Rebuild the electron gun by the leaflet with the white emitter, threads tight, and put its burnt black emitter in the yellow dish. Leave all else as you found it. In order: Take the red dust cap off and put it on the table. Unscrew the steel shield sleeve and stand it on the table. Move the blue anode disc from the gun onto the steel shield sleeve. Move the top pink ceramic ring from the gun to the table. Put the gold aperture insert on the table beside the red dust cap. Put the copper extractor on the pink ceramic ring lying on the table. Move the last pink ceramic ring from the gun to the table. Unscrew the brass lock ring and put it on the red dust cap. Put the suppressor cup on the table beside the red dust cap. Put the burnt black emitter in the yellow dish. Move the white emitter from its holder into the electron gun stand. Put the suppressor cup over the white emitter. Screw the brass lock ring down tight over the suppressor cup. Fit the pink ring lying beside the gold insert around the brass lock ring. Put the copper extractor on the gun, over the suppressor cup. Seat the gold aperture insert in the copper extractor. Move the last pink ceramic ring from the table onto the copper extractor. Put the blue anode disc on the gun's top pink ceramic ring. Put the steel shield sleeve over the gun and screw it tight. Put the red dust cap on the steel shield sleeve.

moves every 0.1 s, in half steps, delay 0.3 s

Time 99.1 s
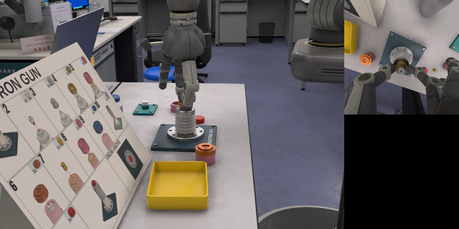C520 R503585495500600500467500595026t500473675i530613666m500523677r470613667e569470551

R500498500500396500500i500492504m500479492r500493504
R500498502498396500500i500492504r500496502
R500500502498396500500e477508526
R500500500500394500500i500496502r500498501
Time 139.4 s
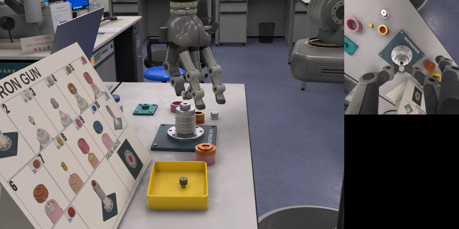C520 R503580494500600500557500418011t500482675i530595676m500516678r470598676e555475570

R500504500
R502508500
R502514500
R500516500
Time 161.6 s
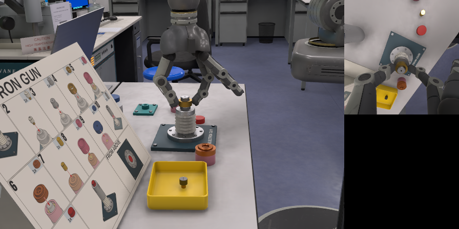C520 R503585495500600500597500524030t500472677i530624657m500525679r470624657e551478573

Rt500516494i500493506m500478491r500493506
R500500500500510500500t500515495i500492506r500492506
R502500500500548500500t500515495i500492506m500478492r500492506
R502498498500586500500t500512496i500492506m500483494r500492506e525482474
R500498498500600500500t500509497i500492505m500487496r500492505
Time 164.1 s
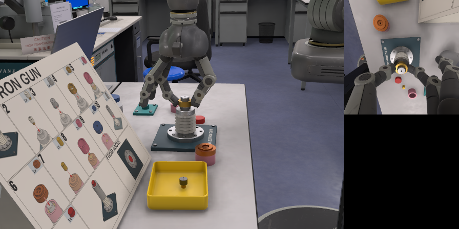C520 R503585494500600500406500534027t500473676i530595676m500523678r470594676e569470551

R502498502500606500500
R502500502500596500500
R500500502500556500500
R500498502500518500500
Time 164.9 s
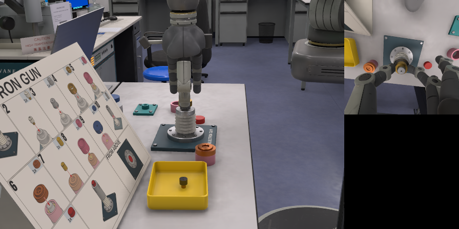C520 R503585495500600500505500600026t500473676i530595676m500523678r470594676e575470544

Rt500499500m500501500
R502500502500492500500t500498500m500502500
R500500500500454500500t500497500m500503500
R500500500500412500500t500497500m500504500
R500500500500396500500
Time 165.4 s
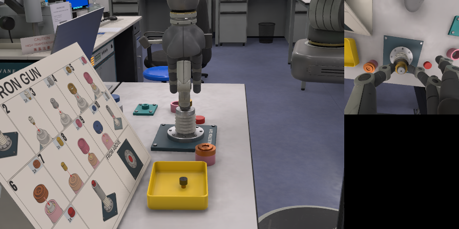C520 R503585495500600500503500600030t500471676i530595676m500525678r470594676e575470544

R500500500500394500500i500510495m500503500r500510495
R500498500500394500500i500520489r500517491
R500498500498396500500i500520489r500517491
R500500500498398500500i500515490r500516489
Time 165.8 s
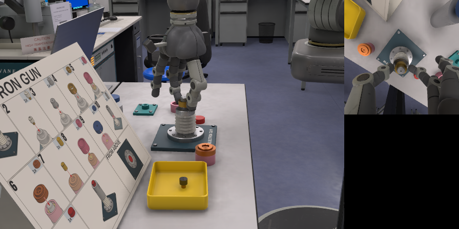C520 R503585495500600500442500581036t500468676i530595676m500528678r470595676e573470547

R500500500500400500500i500512491r500514489
R500500500502398498500i500509493r500511491
R500500500500398498500r500507494
R500500500500400500500i500502498r500504497
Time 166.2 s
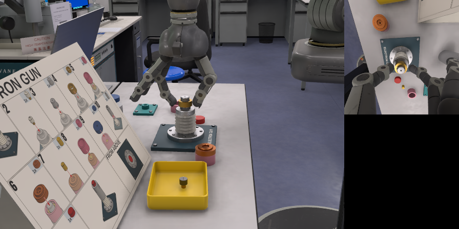C520 R502585495499600500401499514038t500468676i530616664m500530678r470615665e569470552

R502500500500398500500i500501499
R502500498500398500500
R500500500500400500500i500503497
R500500500500398500500
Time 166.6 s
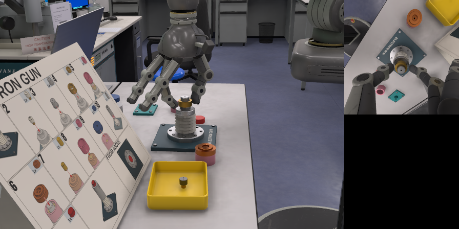C520 R503585495500600500420500440038t500468676i530623658m500530678r470624657e565471556

R500500500500398500500
R502500500500400500500
R502500500500398500500
R502500500500398500500
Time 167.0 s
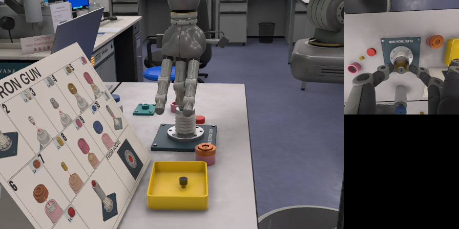C520 R503585494499600500488500401038t500468676i530622659m500530678r470625657e562472561

R500500502500400500500
R500500502502400500500
R500500500502398500500
R500500500500398500500
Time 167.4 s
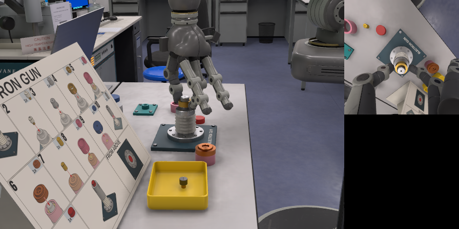C520 R503585494500600499562500421038t500468676i530622659m500530678r470625657e558473565

R502500502500398498500e472520530
R502500502500406498500e456534543
R498500500500444500500
R498500500500482500500
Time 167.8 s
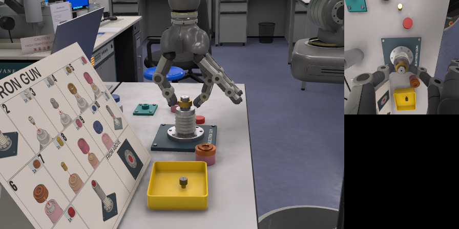C520 R503585495500600500599500489038t500468676i530622659m500530678r470625657e555476569

hold
hold
hold
hold
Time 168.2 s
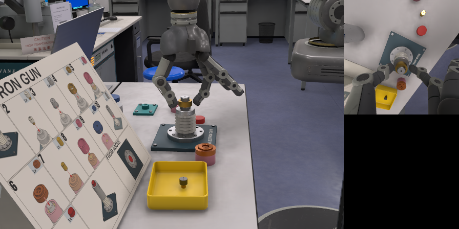C520 R503585495500600500597500525038t500468676i530622659m500530678r470625657e549480575

Rt500506500i500502498m500495500
hold
Rt500506500m500495500
Rt500501500i500503497m500495500
Rt500502499m500498499
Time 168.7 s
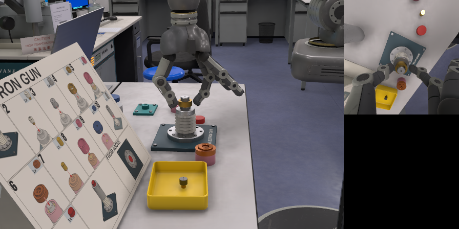C520 R503585495500600500597500524037t500469676i530622659m500529678r470625657e549480574

Rt500507498i500502498m500491497r500497503
Rt500513496i500499501m500483494r500493506
Rt500516495i500495504m500478492r500493506
R500500500500524500500i500493506r500492506
R502500500500566500500t500516495i500492506r500492506e530476471
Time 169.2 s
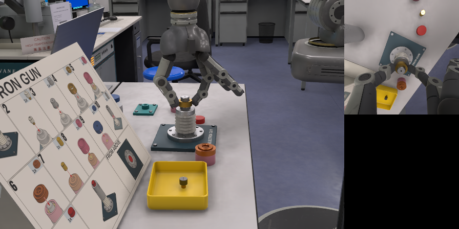C520 R503585495500600500597500524029t500472676i530620661m500524678r470625657e549480574

R502498500500594502500i500493505m500478492r500492506e541468461
R500498498500602502500i500495503r500492505
R500498500500602500500r500492505
R500500500500602500500i500501499r500492505
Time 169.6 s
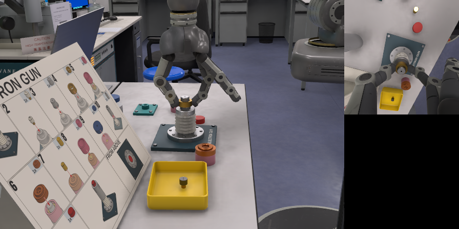C520 R503585495501600500600499501026t500474676i530613666m500523678r470615665e552478572

R500500500500602500500r500492505
R500498500500602500500
R498500500500602500500
R498500500500602500500
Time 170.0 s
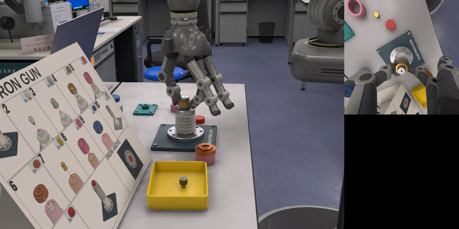C520 R503585495500600500571500429026t500474676i530603673m500524678r470606671e557475566

R498498500500602500500
R498500500500602500500
R498500500500602502500
R498498500500602500500
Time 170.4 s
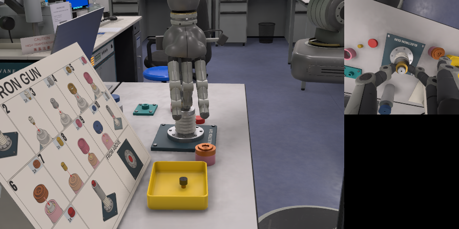C520 R503585495500600500499500400026t500474676i530603673m500524678r470600674e560473562

R498498502500602500500
R498500502500602500500
R498500502500602500500
R498500502500602500500
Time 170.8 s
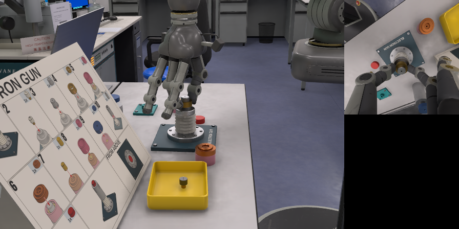C520 R503585494500600500428500431026t500474676i530603673m500524678r470600674e564471558

R498500502502602500500
R500500502502602500500
R499500504500602500500
R499498504500602500500
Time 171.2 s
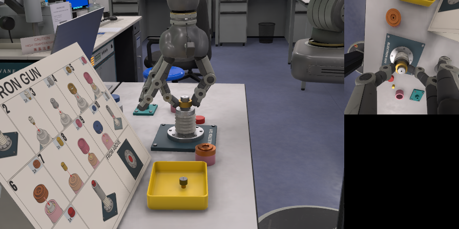C520 R503585494500600500400500502026t500474676i530603673m500523678r470600674e568471554

R500500502500604500500
R500500502500606502500
R502498502500608500500
R502500502500582500500
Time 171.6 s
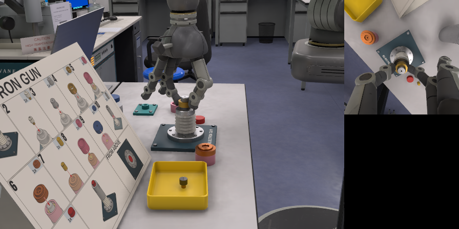C520 R503585495500600500432500573026t500474676i530603673m500523678r470600674e571470549

R500500502502538500500
hold
R500500502500500500500
hold
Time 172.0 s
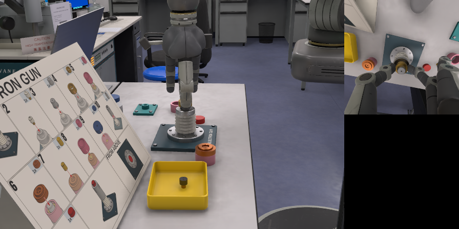C520 R503586495500600500500500600026t500474676i530603673m500523678r470600675e575470545

hold
Rt500508498i500503498m500489497
Rt500499500i500501500m500499500
Rt500498500m500501500
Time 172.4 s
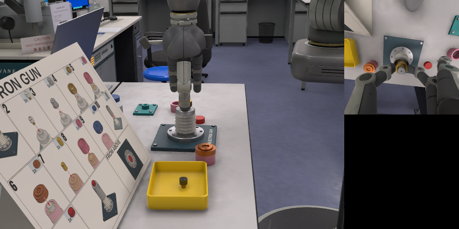C520 R503585495500600500504500600026t500474676i530603673m500523678r470600675e575470544

R500500502500492500500t500498500m500503500
R500500500500454500500t500497500m500504500
R500500500500412500500t500496500i500506496m500505500r500507496
R500500502500394500500t500497499i500513491r500514491
R500500500500392500500i500516488r500515490
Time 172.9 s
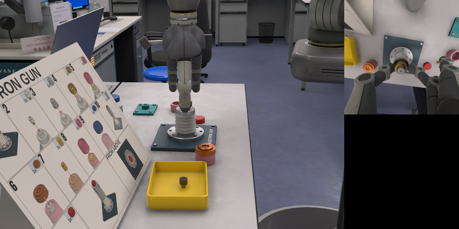C520 R503585495500600500497500600032t500471677i530603673m500525678r470600675e575470545

R500498498500396500500i500514489r500514490
R500498500500398500500i500510492r500512490
R500500500500398498500i500506495r500509493
R500500500500398498500r500506495
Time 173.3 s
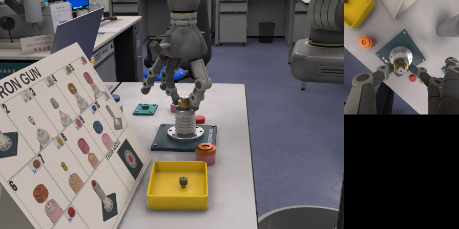C520 R503585495500600500426500567039t500468676i530616664m500530678r470613666e571470549

R500500500500398500500i500501499
R500500500500400500500
R500500500500400500500i500502498r500502498
R500500500500398500500
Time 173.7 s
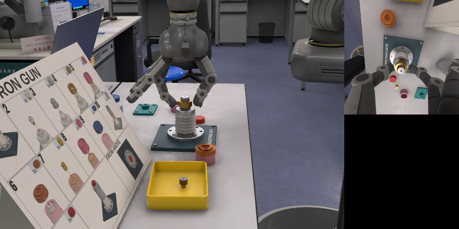C520 R502585495500600500400500494039t500467676i530623658m500530678r470624657e568471553

R502500500500398498500
R502500500500398498500i500503497
R500500500500400500500
R500500500500400500500
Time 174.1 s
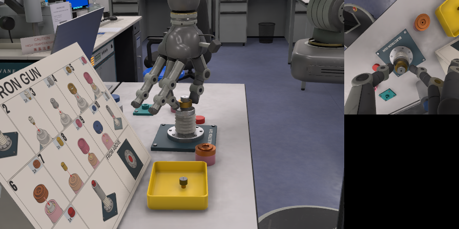C520 R503585494500600500434500425039t500467676i530623659m500530678r470623659e564471558

R502500500500398500500
R500500500500398500500
R500500500500400500500
R500500502500400500500
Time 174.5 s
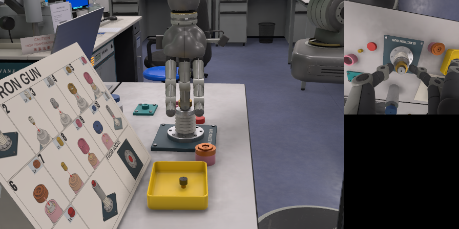C520 R503585494500600500507500400039t500467676i530622659m500530678r470623659e561473562

R502500502500398500500
R502500500500398500500
R500500500500398500500
R500500502500400500500e473518526
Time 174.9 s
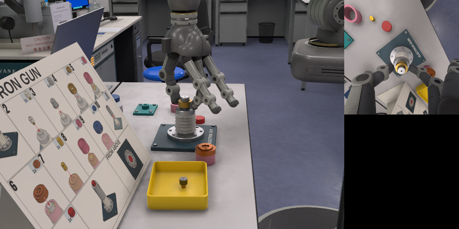C520 R503585495500600500576500435039t500467676i530622659m500530678r470623659e557474566

R502500502500406500500e458532541
R500500502500442500500
hold
hold
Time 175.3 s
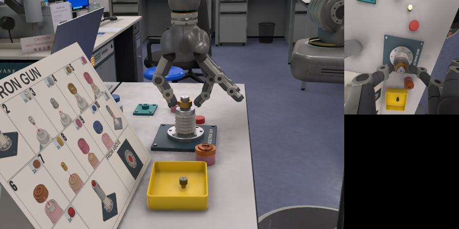C520 R503585495500600500600500508039t500467676i530622659m500530678r470623659e552477571

hold
R500500502500500500500t500504500i500502498m500495500r500502498
R500500500t500505500
Rm500495500
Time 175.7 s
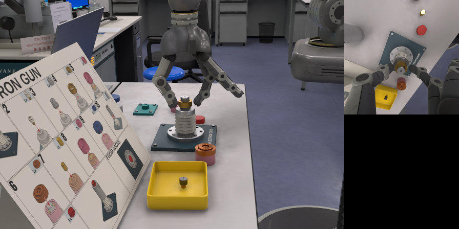C520 R503585495500600500597500524039t500467676i530622659m500530678r470623659e549480575

Rt500505500m500495500
Rt500499500m500495500
Rt500505498m500491497r500502498
Rt500516494i500499500m500475489r500499501
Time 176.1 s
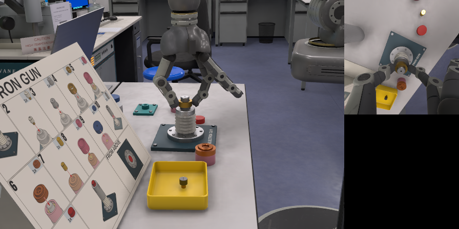C520 R503585495500600500597500524030t500471676i530621660m500525678r470622659e549480575

Rt500527489i500496503m500462480r500495504
R500498500500508500500t500529488i500493505m500459478r500492506
R500498500500544500500i500494504r500491507e503498496
R500498500500582500500t500528488i500496503r500492506
R500498500500598500500r500492505
R500498500500602500500i500501499r500494504
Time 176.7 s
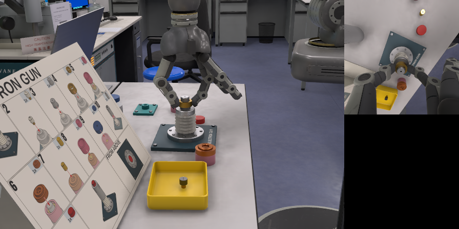C520 R503586495500600500598500522026t500473675i530613666m500522677r470617663e549480575

R500498500500602500500r500495503
R500498500500600500500r500494503
R498498500500600500500
R498498500500600500500
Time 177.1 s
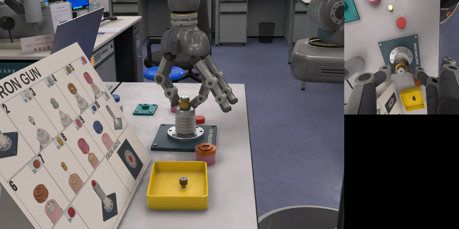C520 R503586495500600500589500454025t500474675i530608670m500522677r470607670e552478572

R498498500502600500500r500495502
R498498502502602500500
R498498502500602502500i500505497r500495502
R500498502500600502500e514490488
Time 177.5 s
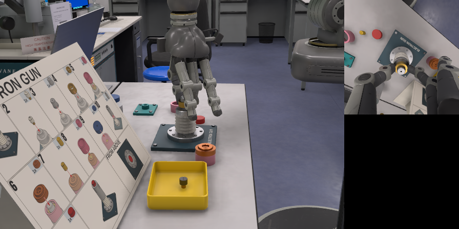C520 R503586494501600500531499405025t500474675i530603673m500522677r470601673e555476568

R500498502500600500500
R498498502500600500500
R500498502500600500500
R500498502500602500500
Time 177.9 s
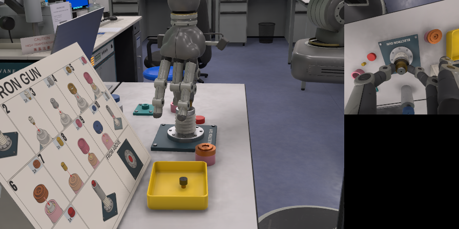C520 R503586494500600500454500411025t500474675i530606672m500522677r470596675e559473564

R500498502500604500500
R500498502500606500500
R500498502500606500500
R500498502500598500500
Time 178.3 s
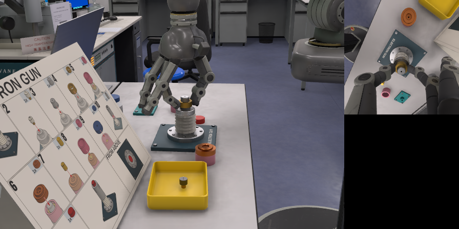C520 R503586494500600500405500469025t500474675i530608670m500522677r470596676e562472559

R500498502500580500500
R500498502500566500500
R501498504500564500500
R503498505500564500500
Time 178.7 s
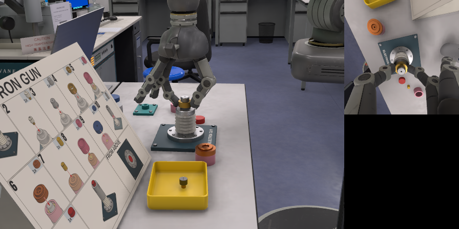C520 R503586495500600500412500547026t500474675i530608670m500522677r470596676e566471555

R502498502500562500500
R500498502500550500500
R500498502500528500500
hold
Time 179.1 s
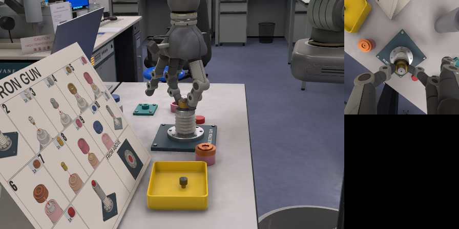C520 R503586495500600500445500584025t500474675i530608670m500522677r470596676e569470552

hold
Rt500523491m500466484r500499501
Rt500509497m500486495r500499500
Rt500499500m500501500r500500499
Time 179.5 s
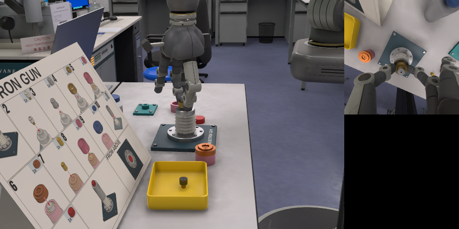C520 R502586495499600500466500594025t500474675i530608670m500522677r470596676e570470551

R504496503t500498500m500502500r500501500
R504484503t500497500m500503500r500501500
R502468502500498500500t500497500m500503500
R501450504500490500500t500488500i500508495m500512500r500512493
R500444510500476498500t500490500i500511492m500513500r500517490
R498458524500448498500i500509493r500517490
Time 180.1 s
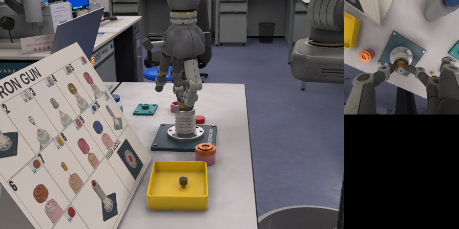C520 R503584495500600500467500594031t500470675i530608670m500525678r470596675e570470551

R498478536500420500500i500505496m500505500r500514491
R497490542500408500500i500505496r500511492
R499494542500406500500i500506495r500510492
R499500542500404498500
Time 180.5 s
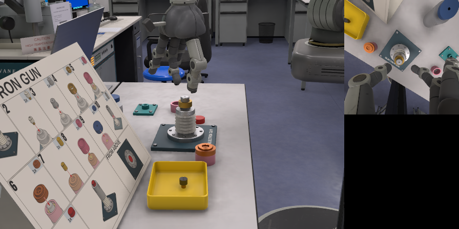C520 R503574498500600500447500585052t500461675i530615665m500537678r470611667e573466556

R496502544502404498500i500505496
R496506544500406500500i500505496
R497506542500406500500
R498506544500406500500i500505496
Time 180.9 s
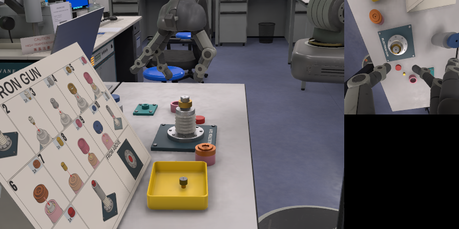C520 R502572507500600500404500528055t500460675i530618663m500538678r470623658e573464564

R499508542500406500500
R497512542502406500500
R496514544502406500500
R497514542500406498500i500502498
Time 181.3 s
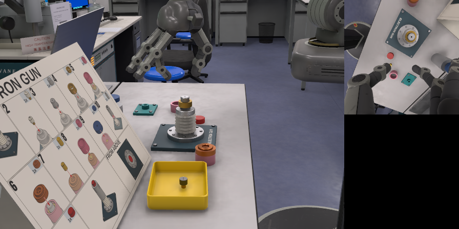C520 R501574517500600500410499456055t500460675i530623659m500538678r470624657e573462571

R499516542500406498500e489504537
R496518544500406500500e489504539
R496520544500406500500
R497522542500406500500
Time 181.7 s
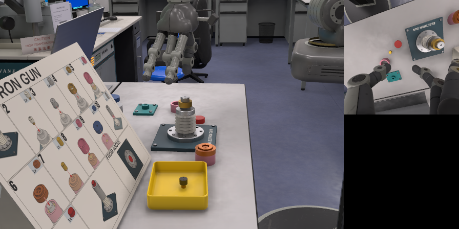C520 R501577526500600500463500407055t500460675i530623659m500538678r470624657e572462578

R499526542502406500500
R499532542500406500500i500503497
R497538542500406500500
R497544540500414500500
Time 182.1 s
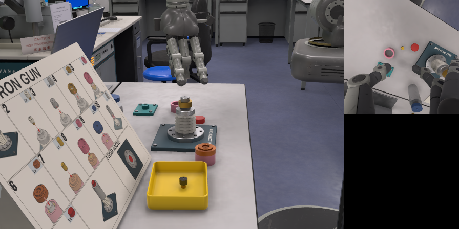C520 R500581536500600500535500406055t500460675i530623659m500538678r470624657e569463586

R498550532500426500500
R499546520500452500500
R500536510500478500500
R501520504
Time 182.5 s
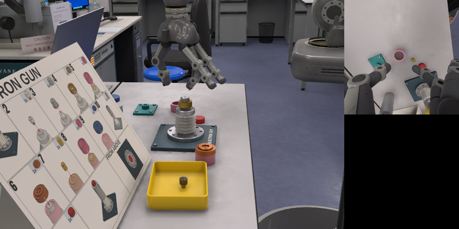C520 R499589545500600500588500452055t500460675i530622659m500538678r470624657e565466594

hold
R500500500500500502500
hold
hold
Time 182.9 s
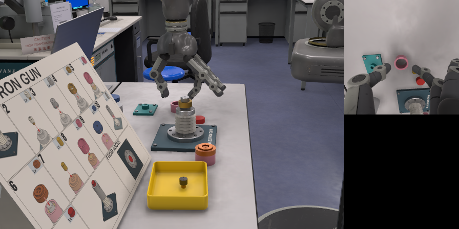C520 R499597548501600500597499474055t500460675i530622659m500538678r470624657e561469597

R500512500
R500526500
R498534500
R498532500
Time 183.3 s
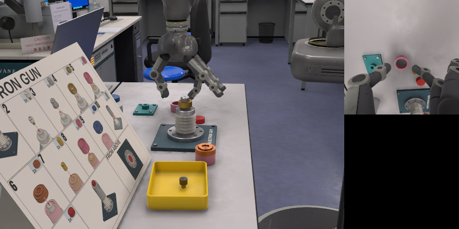C520 R499598548500600500597500474055t500460675i530622659m500538678r470624657e561469597

R500524500
R502516500
R502508500
hold
